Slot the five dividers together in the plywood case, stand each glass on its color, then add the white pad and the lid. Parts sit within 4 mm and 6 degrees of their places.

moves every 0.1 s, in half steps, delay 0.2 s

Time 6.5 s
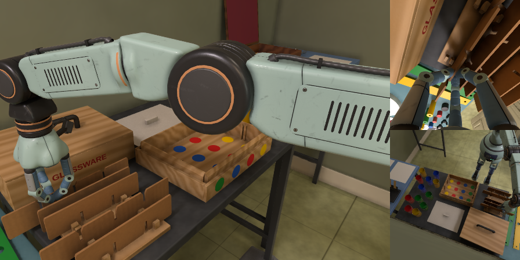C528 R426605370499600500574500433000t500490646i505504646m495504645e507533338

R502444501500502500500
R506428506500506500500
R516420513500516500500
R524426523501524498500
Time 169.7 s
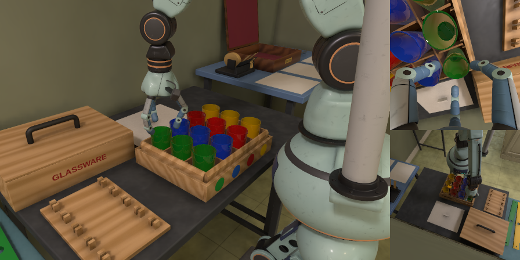C528 R477591430499600501400499503061t500462646i534520647m466519647e530460420

R472500604500534500500t500507498i490494497m510494497
R475500603500534500500t500501500i498498500m502499500
R474504605500534500500t500508498i491495497m509495497
R472510604502534501500t500501501i501500501m500500501
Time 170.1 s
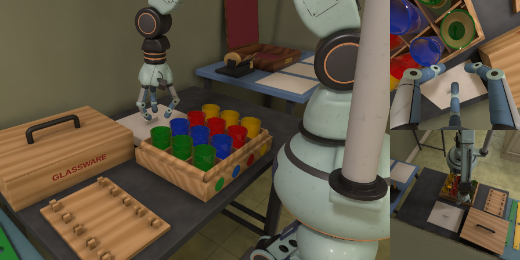C528 R472591449499600500403499524041t500471646i524514646m475514646e526464428

R473526597502534501500t500503500i495497499m505497499
R476542589503530499500t500497501i503502502m497502502
R477558583503528499500t500504499i495497499m505498499
R480564578502526501500t500499501i503502502m497502502
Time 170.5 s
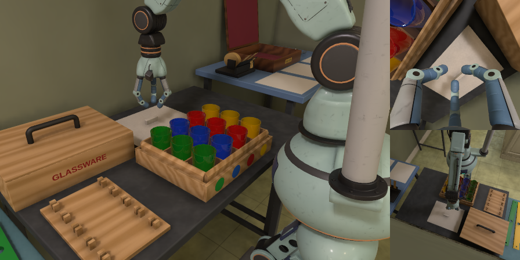C528 R467593469499600500411499545031t500475645i520511645m480511645e521472439

R484556558501518503500
R490540538502512501500m496502501
R495520518502506501500
hold
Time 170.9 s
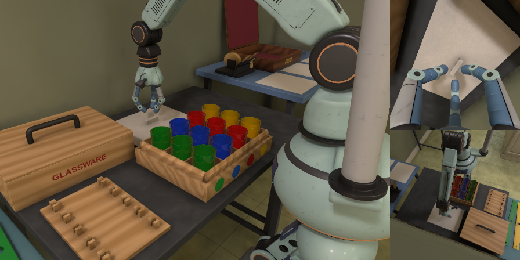C528 R462606488500600500422500563032t500475646i520512646m480512646e515486450

hold
hold
R500510500
R500522500
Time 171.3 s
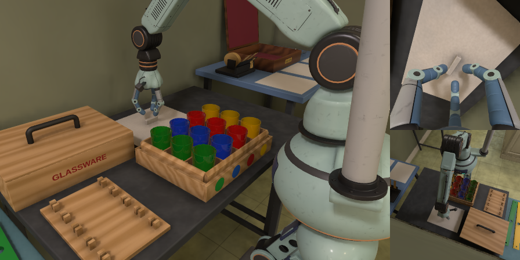C528 R461609490499600501424499565035t500475647i522513647m478513646e514488451

R500528500
R500528500
R500522500
R498514499t500506500i494497500m505497500
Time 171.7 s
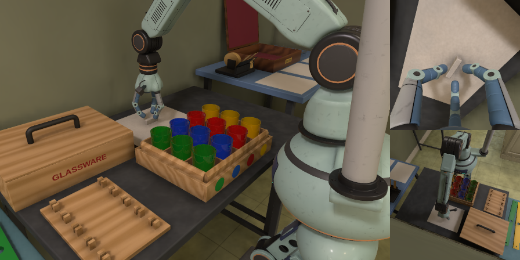C528 R461613490499600501424499565035t500475647i522513647m478513646e513490452

R500508500t500512500i489494500m510494500
R500506500t500512500i489493500m510494500
Rt500505500i494496499m510494500
Rt500502499m501499499
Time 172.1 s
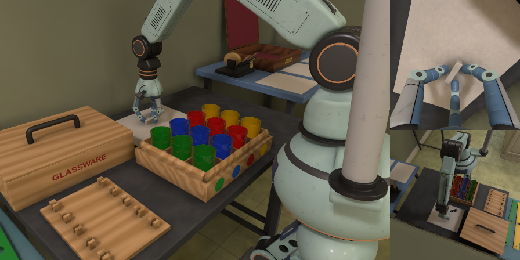C528 R461616490499600501424499565025t500480647i517510647m482511647e512493453

Rt500510495i488492493m509493494
Rt500519490i479486485m518488486
Rt500524486i474483480m524484481
Rt500524486i481483484m519484485
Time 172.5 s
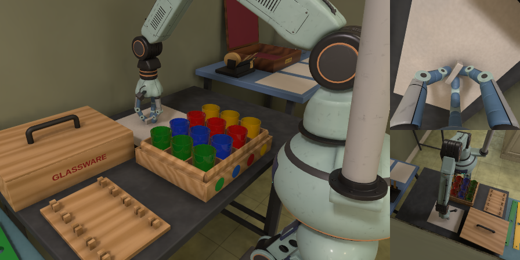C528 R461616490499600501424499565015t500484647i512508647m487509647e512493453

Rt500524486i484483486m516484487
Rt500523487
Ri485482486m515483487
R500498500
R500486500
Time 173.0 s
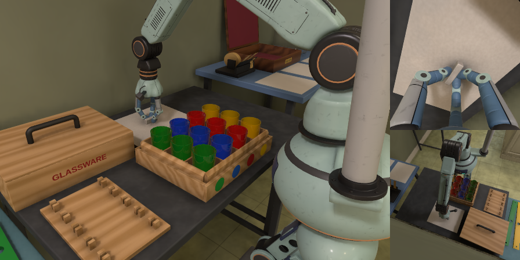C528 R461616490499600501424499565007t500485646i505508644m493508644e512493453

R500470500i486481486m514483487
R500448500
R500430500t500524486i487481487m513482488
R501422498
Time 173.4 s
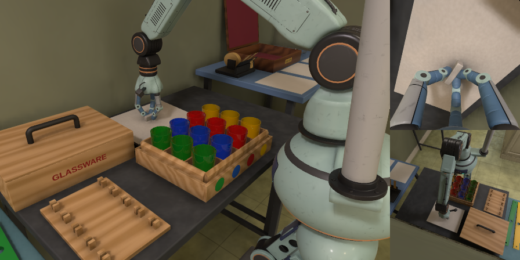C528 R461612490499600501424499565007t500485647i505507644m493507643e512491452

R501422498
R506424494
R515424485t500525485i488480487m511482488
R533432466
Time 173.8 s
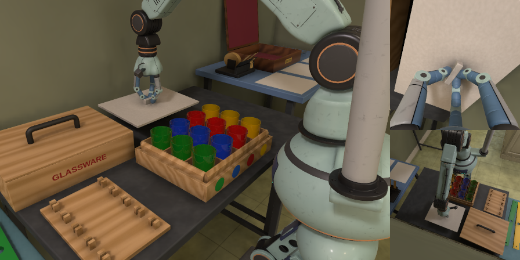C528 R461595490499600501424499565007t500484647i506507644m493507644e517482448

R550442448i489480488m511482489
R563462432
R568484423i490480488m510481489
R571496421
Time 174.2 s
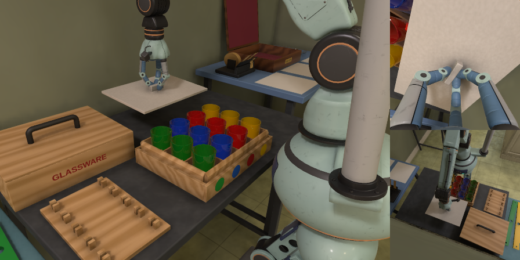C528 R469582481499600501424498565007t500484647i506507644m493507644e526469441

R572500423i491480489m509481490
R572500423
R571500421498498499500
R570498422t500526484i492479489m508481490
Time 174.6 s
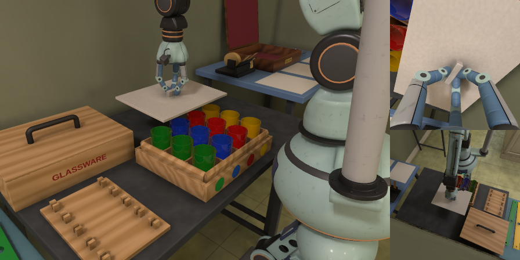C528 R485581464499600501424498565007t500484647i506507644m493507644e537459431

R570498422
R568500428
R561502435i492480490m507481491
R544504454
